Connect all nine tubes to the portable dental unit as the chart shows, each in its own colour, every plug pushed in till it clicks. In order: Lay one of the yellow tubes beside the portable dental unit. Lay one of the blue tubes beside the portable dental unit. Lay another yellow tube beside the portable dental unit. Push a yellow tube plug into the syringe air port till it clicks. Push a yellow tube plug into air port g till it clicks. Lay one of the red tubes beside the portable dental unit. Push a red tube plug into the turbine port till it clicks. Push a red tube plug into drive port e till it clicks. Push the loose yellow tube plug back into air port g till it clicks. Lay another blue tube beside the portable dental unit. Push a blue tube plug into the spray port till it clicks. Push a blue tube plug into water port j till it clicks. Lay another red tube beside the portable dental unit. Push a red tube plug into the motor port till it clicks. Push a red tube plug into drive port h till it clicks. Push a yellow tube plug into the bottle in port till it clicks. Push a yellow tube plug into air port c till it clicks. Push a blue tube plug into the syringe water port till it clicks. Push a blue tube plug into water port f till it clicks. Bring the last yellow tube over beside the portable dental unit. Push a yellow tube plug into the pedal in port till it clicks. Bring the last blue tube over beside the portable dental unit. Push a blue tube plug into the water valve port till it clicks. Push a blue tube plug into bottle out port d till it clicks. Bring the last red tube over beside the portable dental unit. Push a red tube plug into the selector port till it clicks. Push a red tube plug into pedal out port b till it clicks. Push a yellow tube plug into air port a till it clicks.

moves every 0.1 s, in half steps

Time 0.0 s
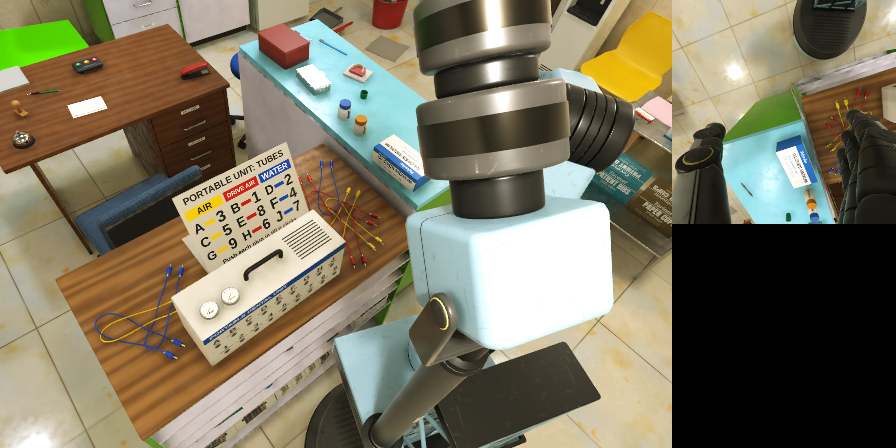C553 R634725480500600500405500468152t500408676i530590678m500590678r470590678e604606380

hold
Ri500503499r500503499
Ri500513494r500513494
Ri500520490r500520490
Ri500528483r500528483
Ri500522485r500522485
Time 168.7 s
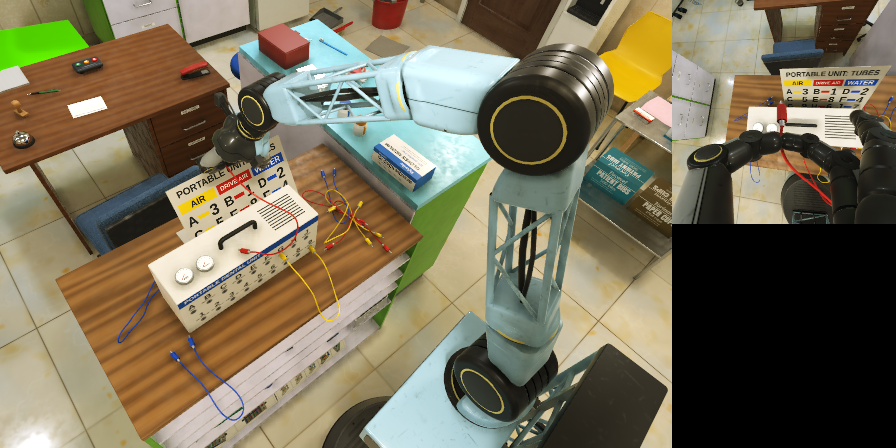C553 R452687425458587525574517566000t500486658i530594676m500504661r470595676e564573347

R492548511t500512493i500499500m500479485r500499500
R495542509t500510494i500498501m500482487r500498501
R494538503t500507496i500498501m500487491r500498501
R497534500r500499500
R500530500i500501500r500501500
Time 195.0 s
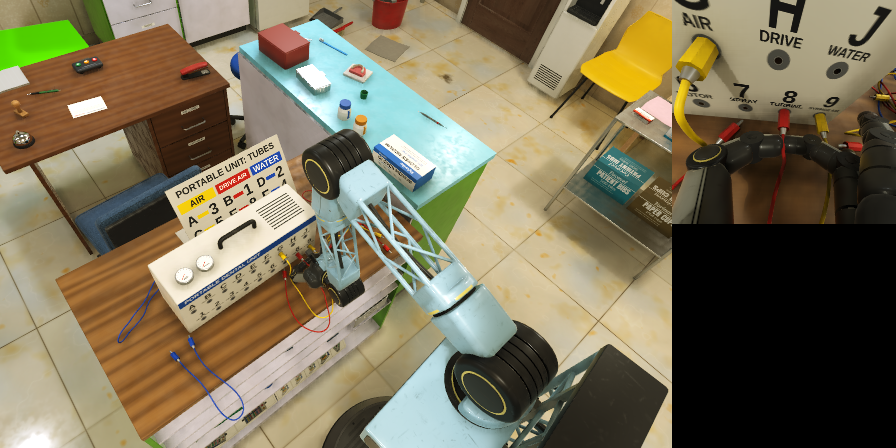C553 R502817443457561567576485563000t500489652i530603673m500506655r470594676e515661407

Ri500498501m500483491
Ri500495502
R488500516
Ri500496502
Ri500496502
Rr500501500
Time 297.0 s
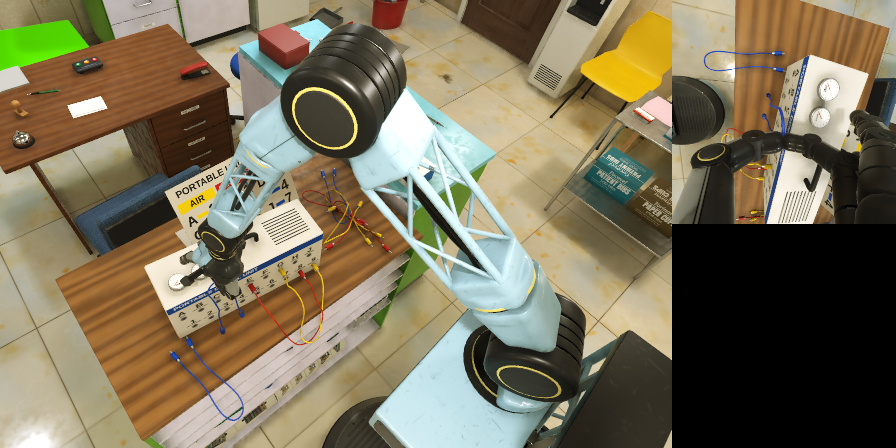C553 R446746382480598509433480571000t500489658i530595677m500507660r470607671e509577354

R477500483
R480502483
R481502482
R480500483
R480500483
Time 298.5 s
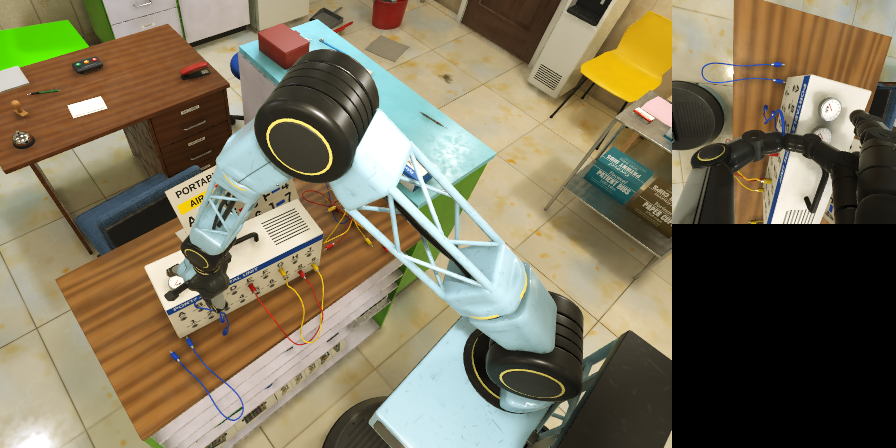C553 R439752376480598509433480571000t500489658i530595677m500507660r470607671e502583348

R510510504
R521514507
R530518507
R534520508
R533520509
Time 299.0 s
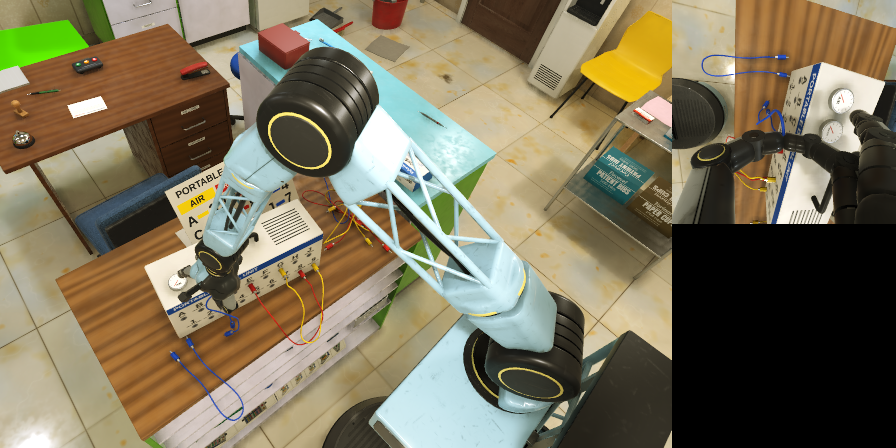C553 R446756378480598509433479571000t500489658i530595677m500507660r470607671e502584352

R533520509
R527518507
R518516504
R510514501
R504512499
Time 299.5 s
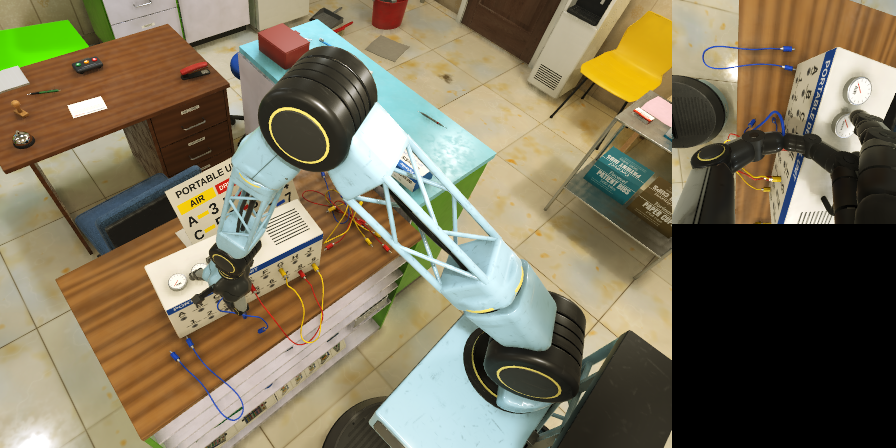C553 R451761380480598509433480571000t500489658i530595677m500507660r470607671e502586356

R501512499
R501512499
R501514499
R501512499
R501508499
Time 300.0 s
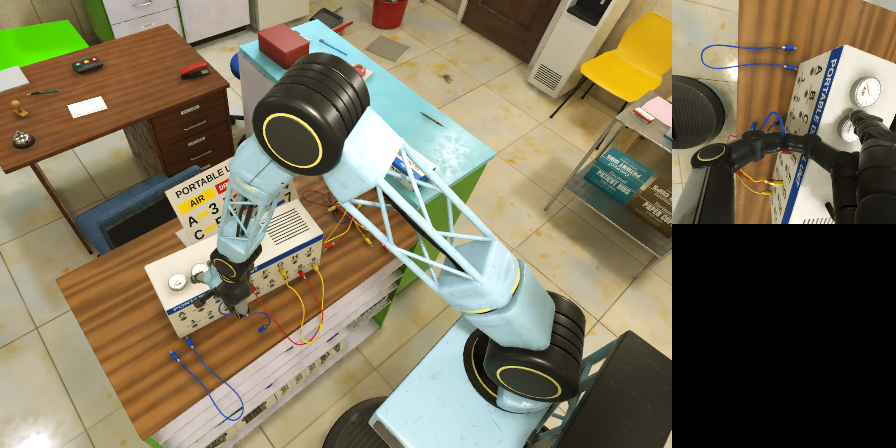C553 R451765379480598509433480571000t500489658i530595677m500507660r470607671e500589357

hold
hold
hold
hold
hold
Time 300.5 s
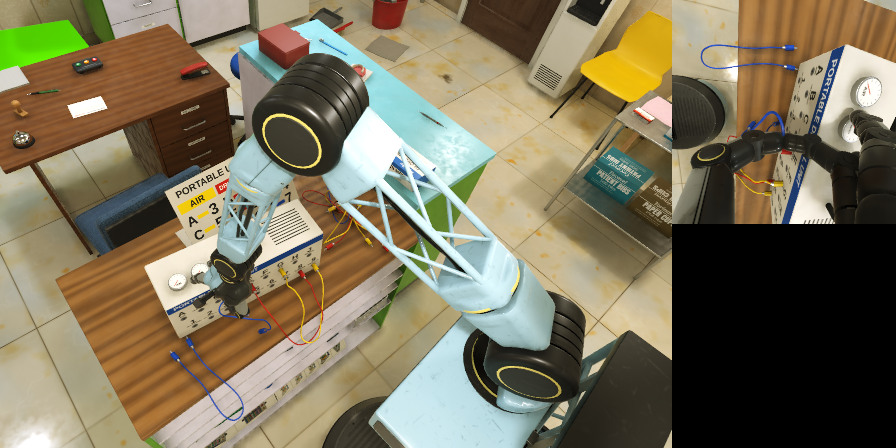C553 R451765379480598509433480571000t500489658i530595677m500507660r470607671e500589357

hold
hold
hold
hold
hold
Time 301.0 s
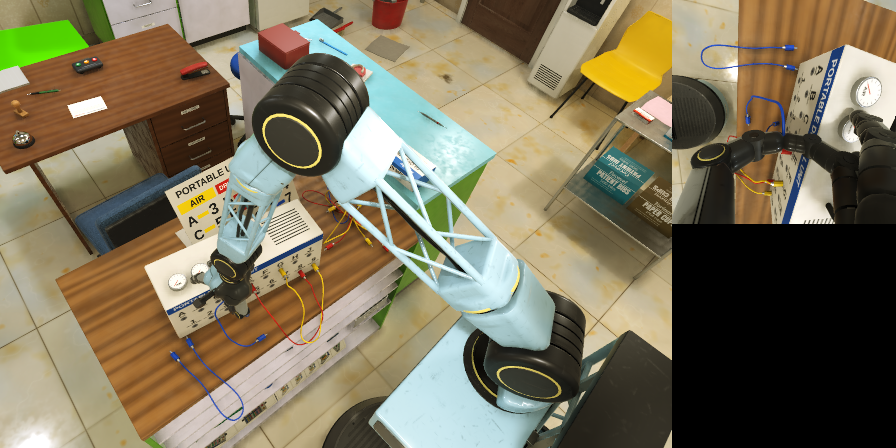C553 R451765379480598509433480571000t500489658i530595677m500507660r470607671e500589357

hold
hold
hold
hold
hold
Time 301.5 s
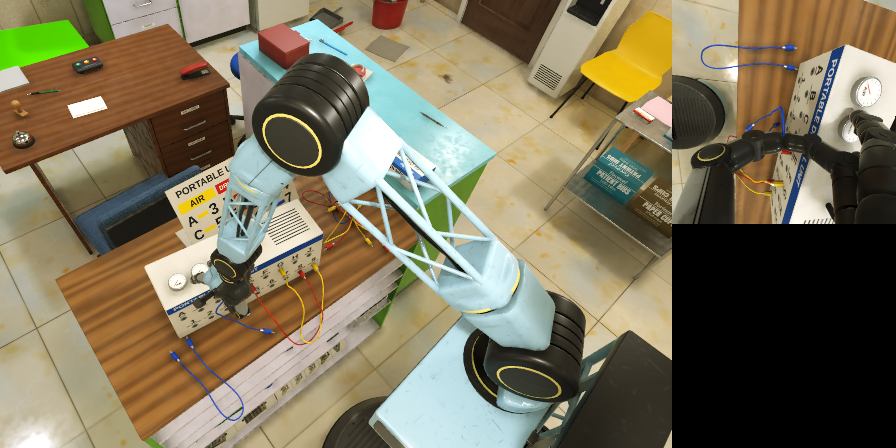C553 R451765379480598509433480571000t500489658i530595677m500507660r470607671e500589357

hold
R492484506
R483470512
R480464515r500499500
R480464515
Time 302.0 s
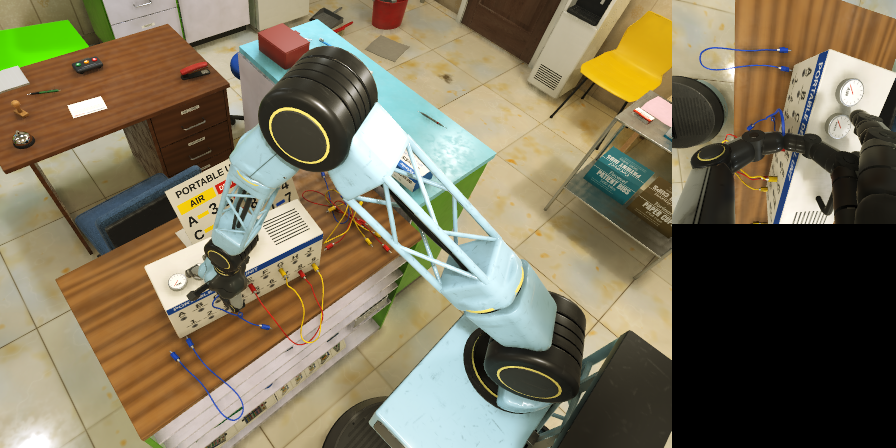C553 R448759381480598509433480571000t500489658i530595677m500507660r470606672e502586356

R478464515r500498501
R479464513r500495502
R483468512r500495503
R485470510r500495502
R489476506r500495502
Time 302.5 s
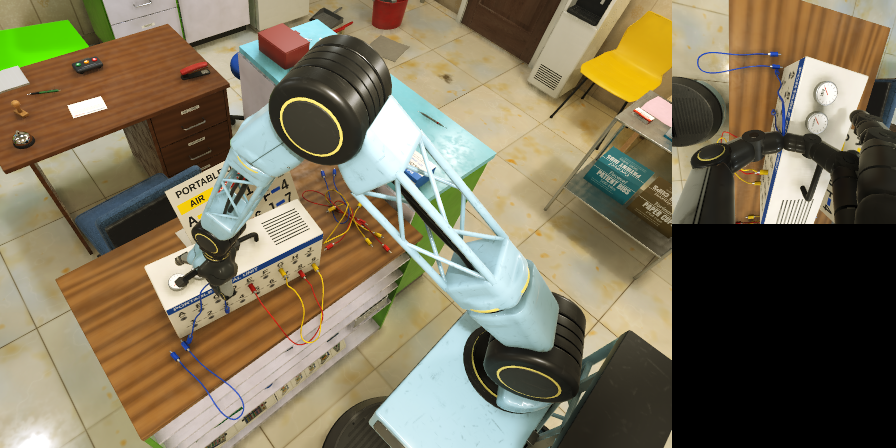C553 R443750384480597509433479571000t500489658i530595677m500507660r470600674e506581355

R492482503r500497501
R493486502r500496502
R493484502
R492482503
R492482503
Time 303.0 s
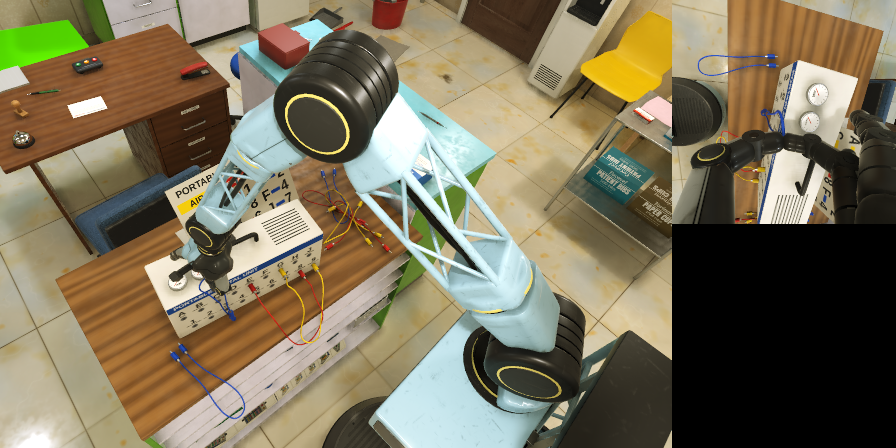C553 R441745385480597509433479571000t500489658i530595677m500507660r470595676e507579353

R493484502
R496490499
R504508487
R514530477
R521548467
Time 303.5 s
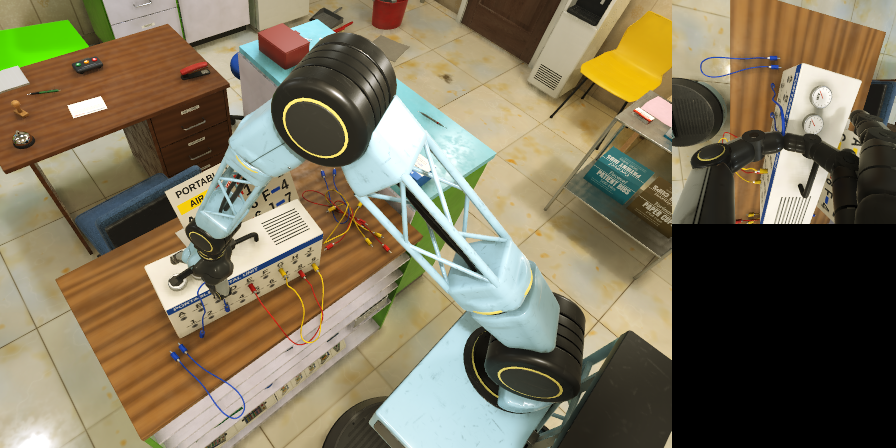C553 R442748382480598509433480571000t500489658i530595677m500507660r470595677e506579352

R523556461
R529560458
R530558457
R533554454
R536548451
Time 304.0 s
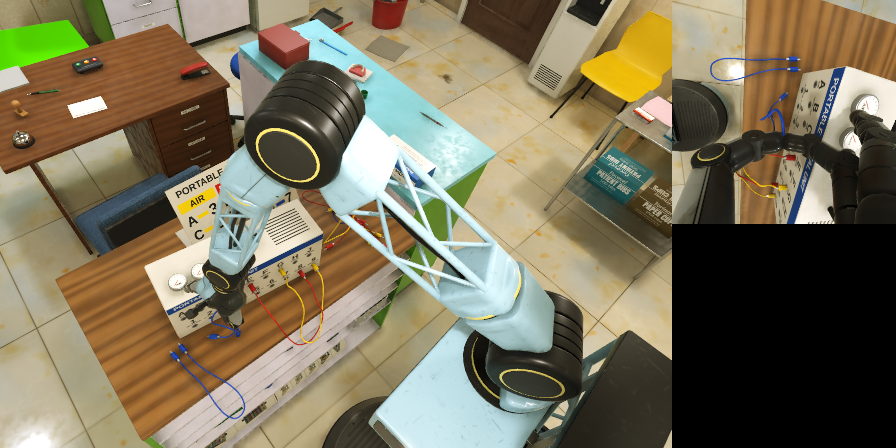C553 R450764370480598509433480571000t500489658i530595677m500507660r470595677e499587349

R539542446
R541536443
R541534443
R543536444
R541542445
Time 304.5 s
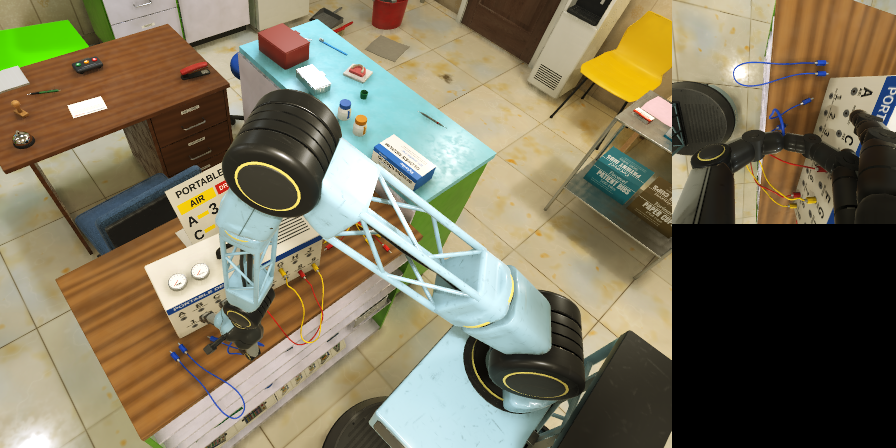C553 R461774354480598509433479571000t500489658i530595677m500507660r470595677e493593343

R539546448e468536469
R536550451
R533554454
R533558457
R533560460
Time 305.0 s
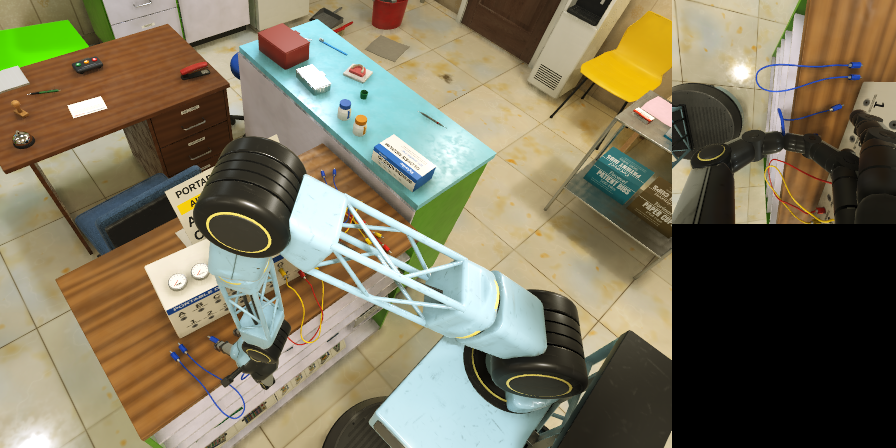C553 R470789342480598509433480571000t500489658i530595677m500507660r470595677e484605336

R530562463
R528566468
R525568471
R522570477
R517566483
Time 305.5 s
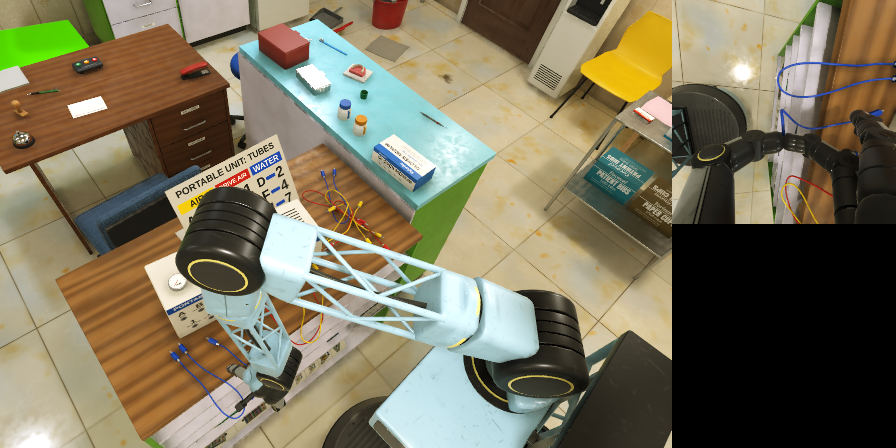C553 R477808334480598509433480571000t500489658i530595677m500507660r470595677e475625332

R510560490
R504550499
R501540504
R500524503
R499510501
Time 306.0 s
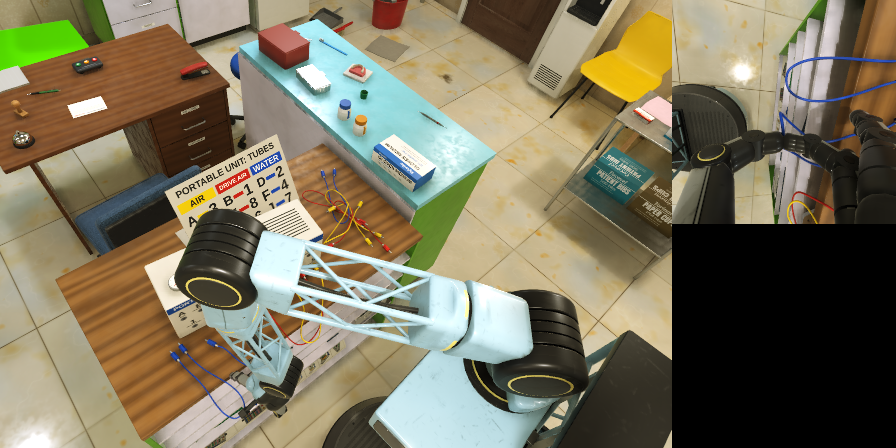C553 R477819333480598509433480571000t500489658i530595677m500507660r470595677e472638333

hold
hold
hold
hold
hold
Rt500512491i500505497m500481486r500505498
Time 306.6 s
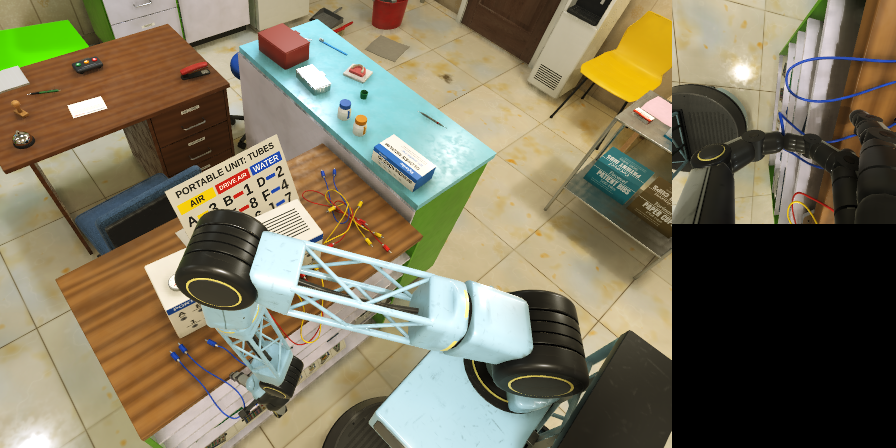C553 R477819333480598509433480571000t500489658i530595677m500507660r470595677e472638333

Rt500503496i500516491m500494494r500516491
Rt500495499i500517491m500507499r500522486
Rt500493500i500521487m500510500
Rt500493500i500515489m500510501r500515489
Ri500510492
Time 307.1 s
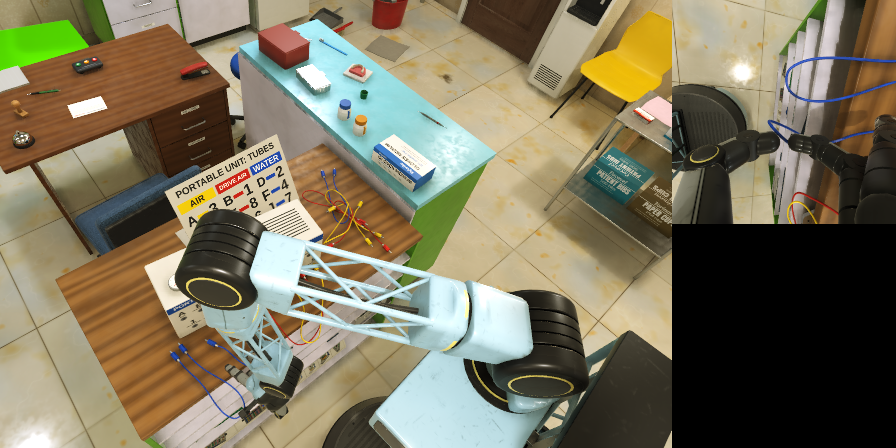C553 R477819333480598509433480571011t500482658i530620661m500516660r470620661e472638333

Rt500498500i500506494m500502500r500507494
hold
R500484500t500497500i500502498m500503500r500502498
R500466500t500495500i500503497m500505500
R494460506501506504500t500495500i500503497
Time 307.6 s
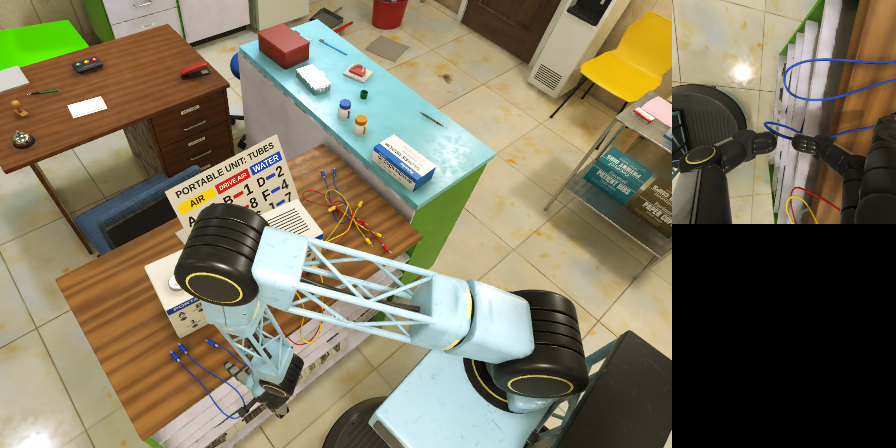C553 R477814334479597509433479571019t500478657i530621661m500521660r470624657e473635333

R488464513503516508500i500505496
R481478520504524510500
R474492525504528513500i500505496e498500490
R472502526505530515500i500504497e496512493
R472502526505530515500i500502498e497516500
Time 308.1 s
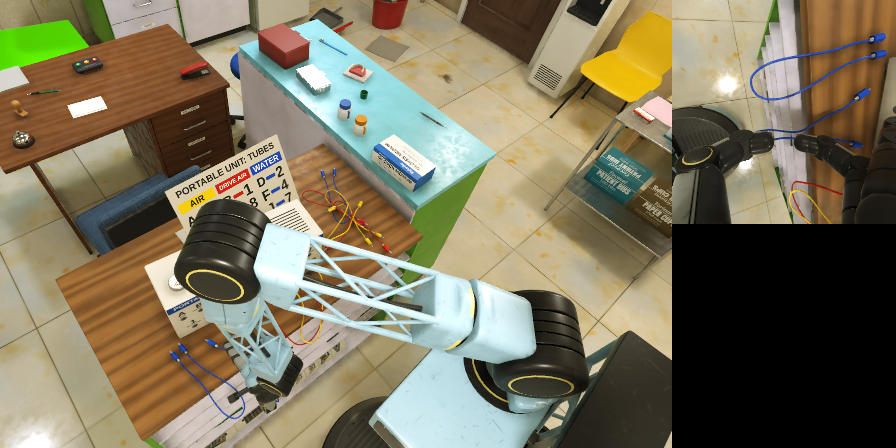C553 R471811340472594519456470584023t500475657i530625657m500522660r470624657e473632332

R472502526506532517500e497516506
R472502526505532518500e497516511
R472502526503530520500i500502498e497520511
R472502526503528520500e499522518
R472502526502528521500e499522518
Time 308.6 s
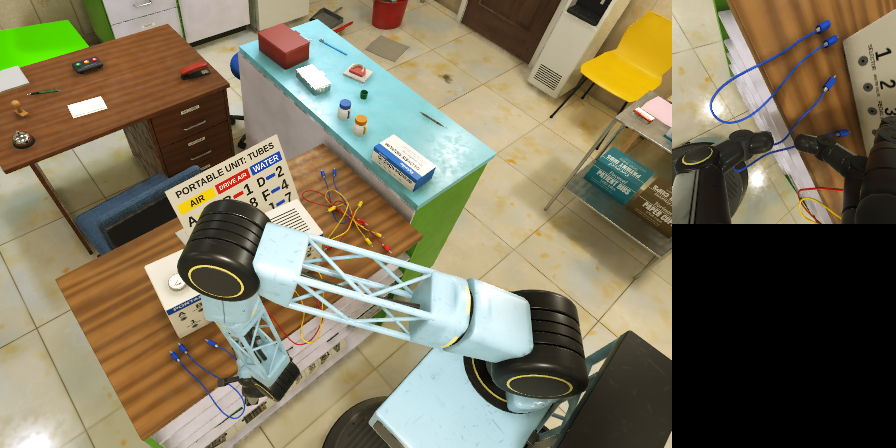C553 R463811347464588531488462592024t500475658i530623659m500522660r470624657e473636336

R472502526502528521500e499522518
R472502523500528523500e500526523
R472504526500526523500
R471502527502526524500
R472502526500526525500
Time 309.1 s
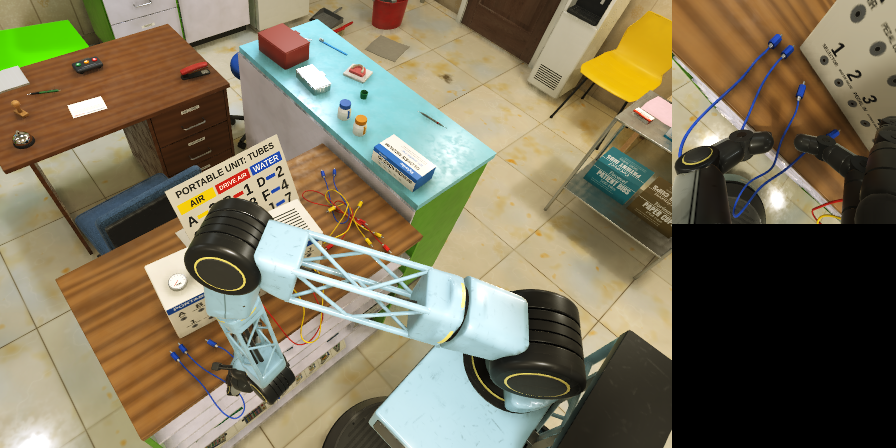C553 R454811355455579542520463591024t500475658i530623659m500522660r470624657e473643342

R472502526498526526500
R472502526498524526500
R472504526499524527500
R472504526498522528500
R472504523496520527500
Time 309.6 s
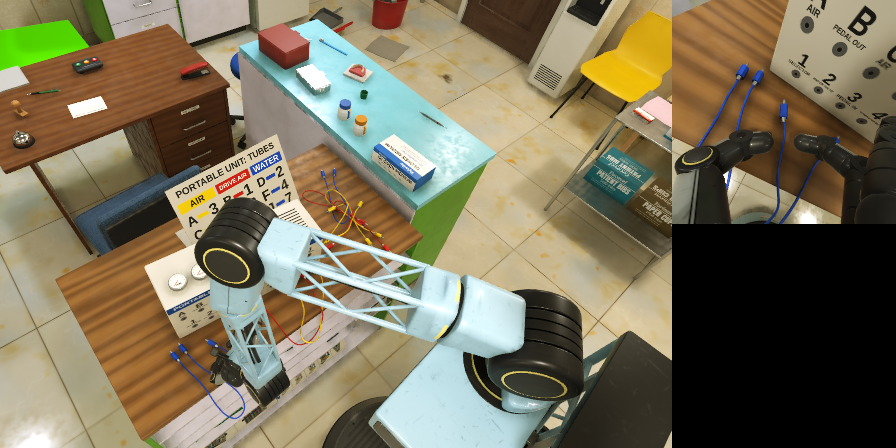C553 R446812362448568551548474583024t500475658i530623659m500522660r470624657e474652350

R474502525496520527500
R479502522498516523500
R485502513499512516500
R492500509499506510500
R497500506500502506500
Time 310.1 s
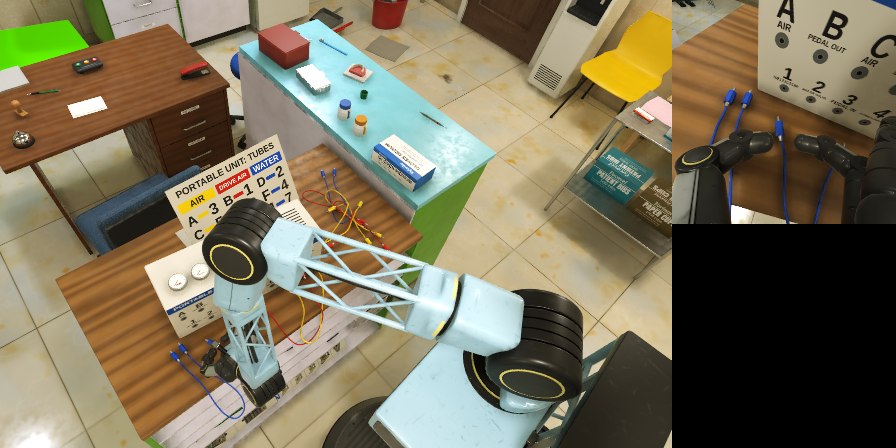C553 R442812367445561557561484577024t500475658i530623659m500522660r470624657e476658355

hold
hold
R490512507503506503500t500499500m500501500
R482526516507510507500
R479534519509510508500
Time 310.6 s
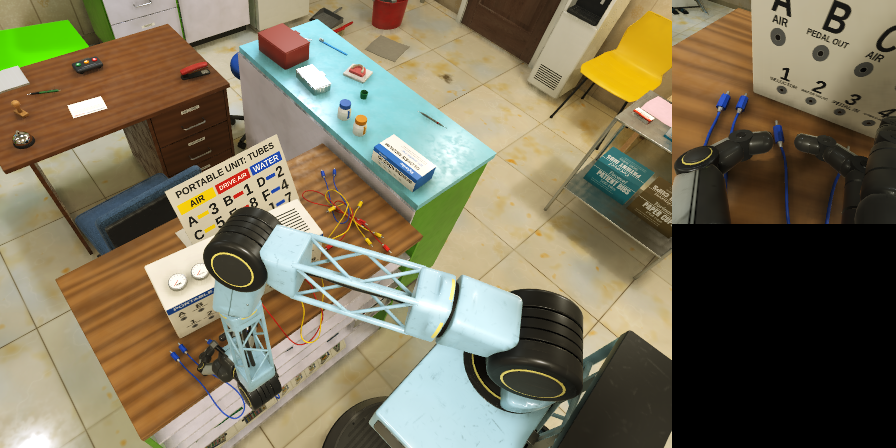C553 R439816369445557561566484574025t500475658i530623659m500523660r470624657e475663354

R483536517507510507500m500501500
R490534510504506504500e498544484
R497528503503502503500
R500516500
Rt500501501i500502498m500498500
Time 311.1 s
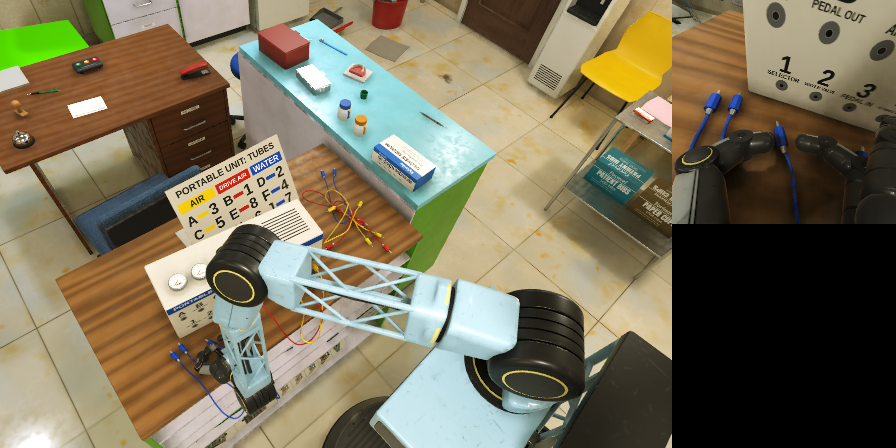C553 R437821371446553565569485571025t500476657i530623659m500524660r470624657e475673351

Rt500504501m500495500
Rm500495500
Rt500504501m500495500
Rt500504501m500495500
Rt500504500m500495500
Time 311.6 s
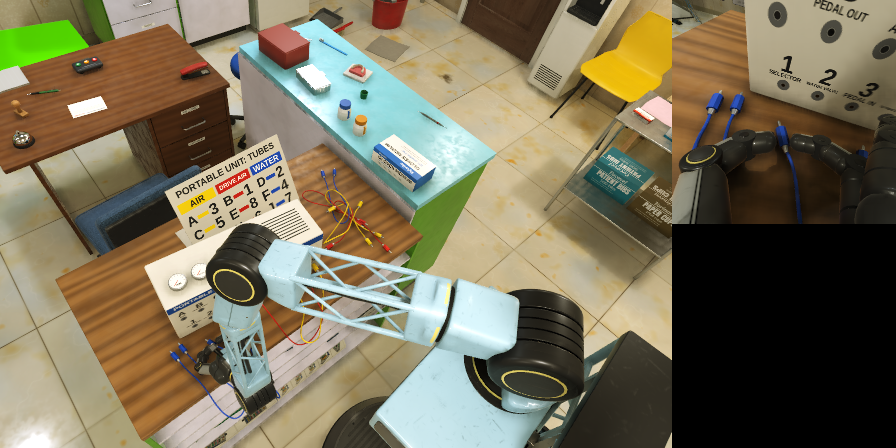C553 R437822371445554564569486571015t500479658i530622659m500517660r470625656e475673352

Rt500504500m500495500
Rt500505500m500495500
Rm500495500
Rt500502499m500500499
Rt500506496i500501499m500492495r500497503
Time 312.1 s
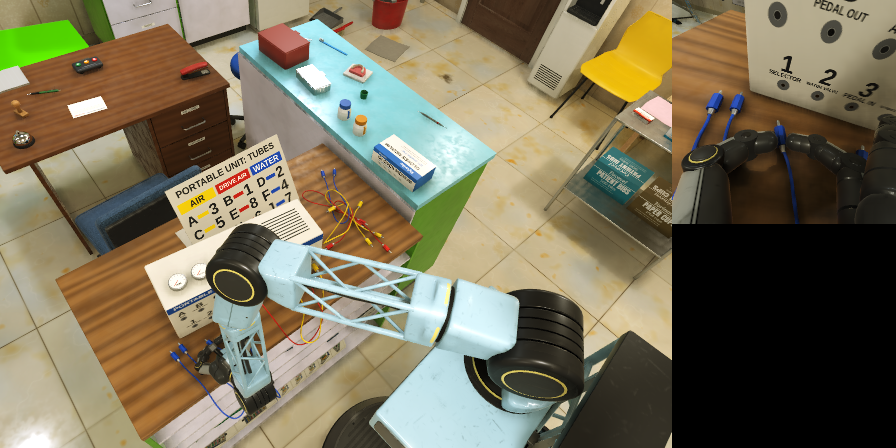C553 R437822371446554564569485571009t500480659i530622659m500513660r470625657e475673352

Rt500511493i500497502m500483489r500495505
Rt500515491i500494505m500478486r500493506
R504508504503500497500i500492506r500493506
Rt500516490i500494504m500478486r500492506
Ri500496503r500492506
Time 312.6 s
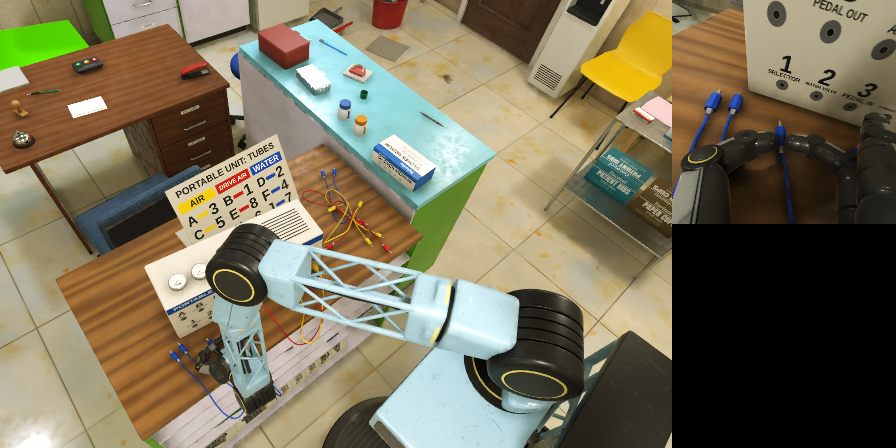C553 R437821371446554565569484570007t500481658i530608670m500511659r470620661e475672352

Ri500499500
R503506503i500501499r500492506
R503486500
R504458496i500495503r500492506
R504424493t500517490r500492505
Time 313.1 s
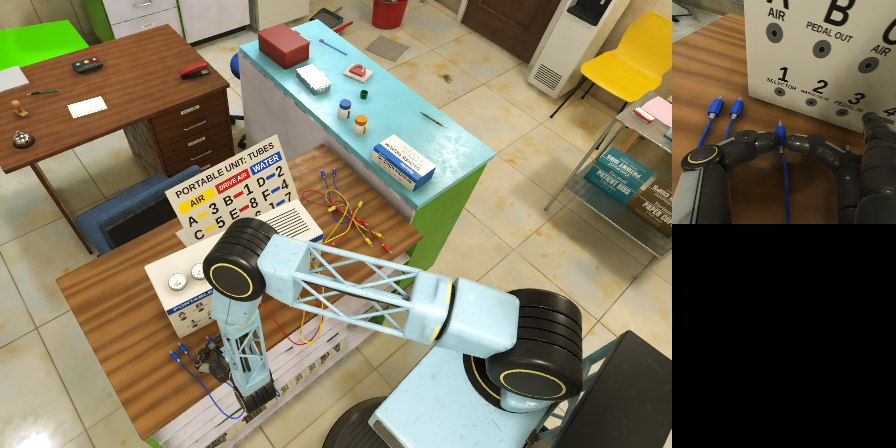C553 R438815371446554565569484570007t500481658i530606671m500511659r470612667e475668352

R505404491t500515491i500495503m500480488r500492505
R505396491t500514492i500497502m500482490r500492505
R508394491t500515491i500498501m500480488r500492505
R513394496500502500500t500516490m500478486r500492505e511396497
R523402502500504500500r500493503
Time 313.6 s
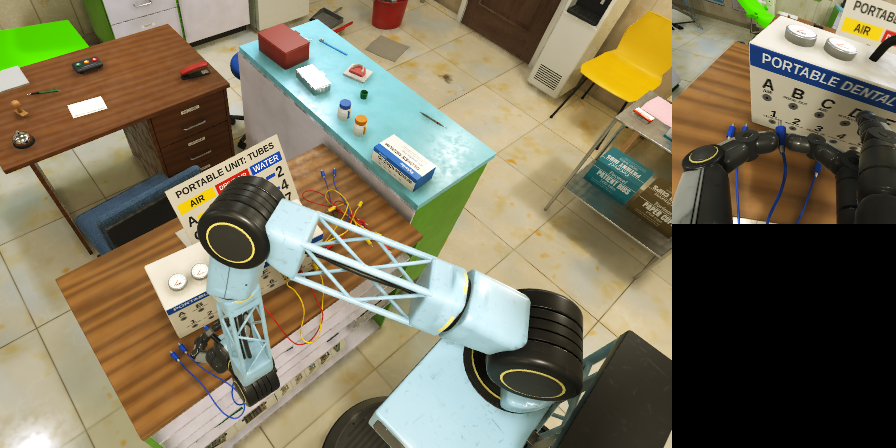C553 R440787368446554565569484570006t500481659i530601674m500511660r470600674e476642353

R547432523500506500500i500499500r500496502
R573468548499510499500
R586490561499510499500i500498501r500498501
R589496563499510499500t500515490i500497501m500479487
R589498561499512499500t500513491i500496501m500482489
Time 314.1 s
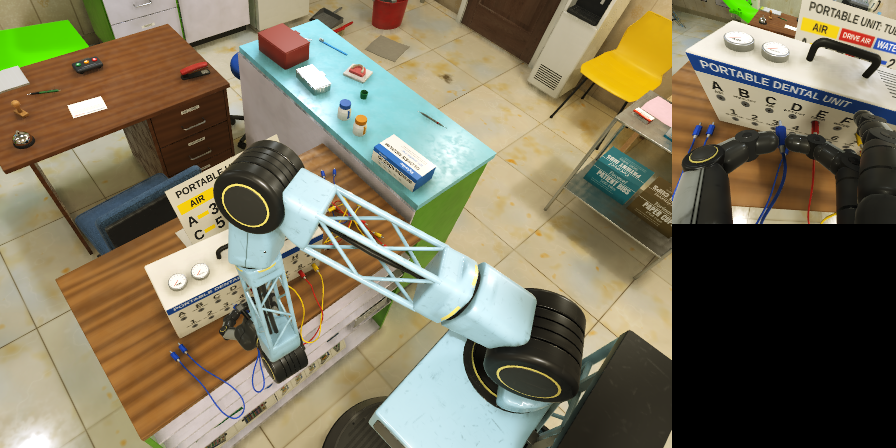C553 R461780382453556568575484565006t500481659i530598675m500511660r470595676e482631363

R589500561499512499500t500510494i500496502m500487493r500496501
R589500563499510499500t500508495i500495502m500490495r500497501e522504543
R590500562500510500500i500497501r500499500e522502546
R589500561500512500500i500499500
R587500559499512499500
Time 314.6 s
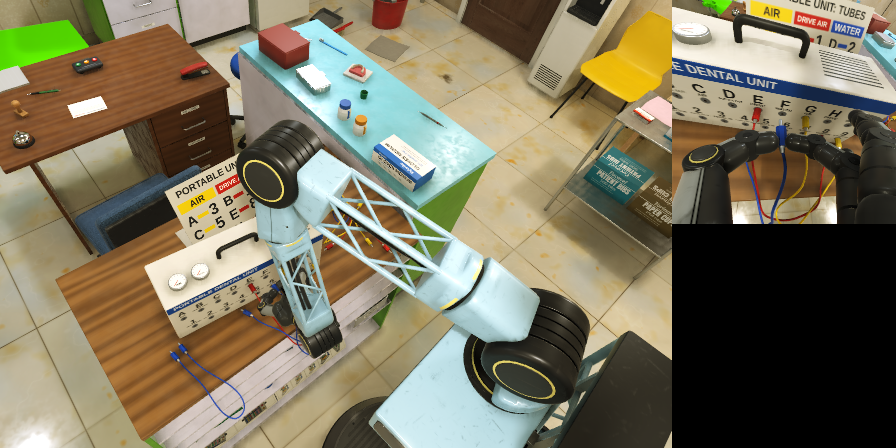C553 R486780399460557572581485557006t500482658i530593677m500511660r470593677e489632377

R589500561500512497500
R587506559501512499500
R566538547500508500500
R545572535500506500500e506580531
R522594518e493602513
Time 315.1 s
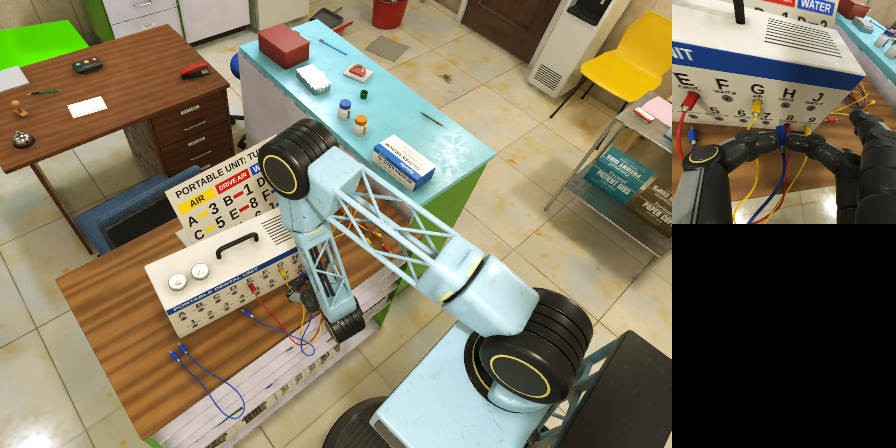C553 R504791412466557575585484550006t500482658i530594677m500511660r470593677e496643390

R501602504t500508495i500501500m500488494r500501500
R476596496t500510494m500486492
R458584498t500512493m500482489
R458556509t500514492m500480487
R469528520t500515491m500478485
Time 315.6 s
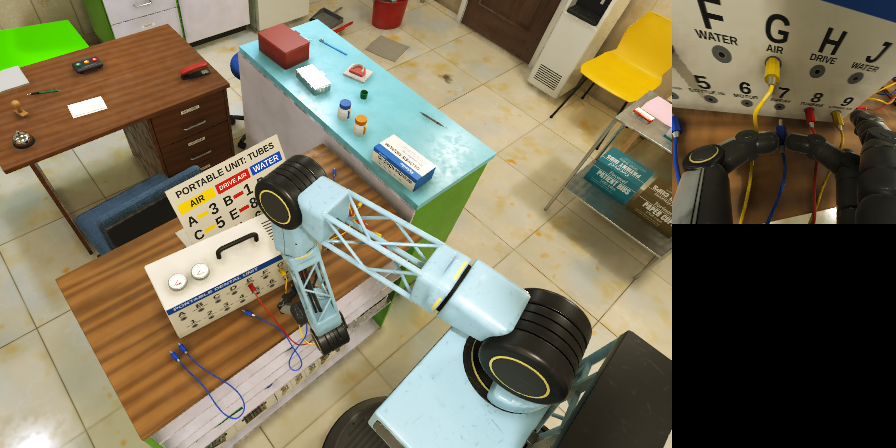C553 R496812414466557575585484550006t500482659i530595676m500511660r470594677e494665389

R482510519t500517490m500475484
R493504510
R496500504
Rt500517489m500475483
hold
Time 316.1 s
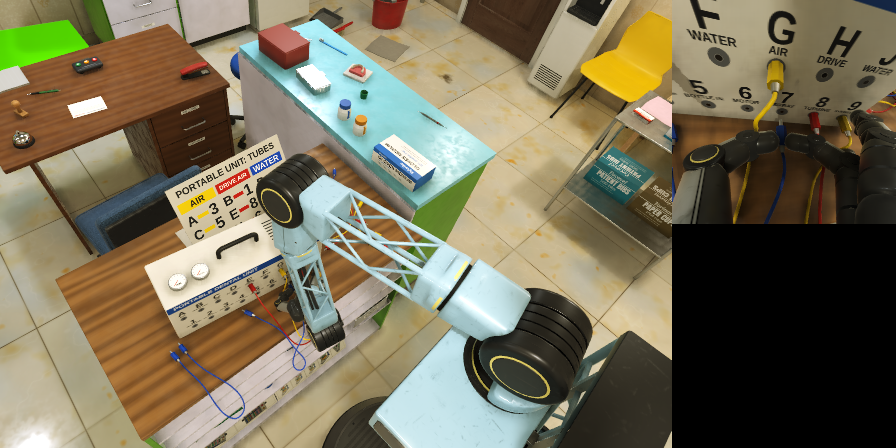C553 R494813415467557575585484550006t500482659i530595676m500511661r470594677e494664390

hold
R496500507494502497500
R493500510490506493500
R492498511489508492500
R492498509490506493500e501468501
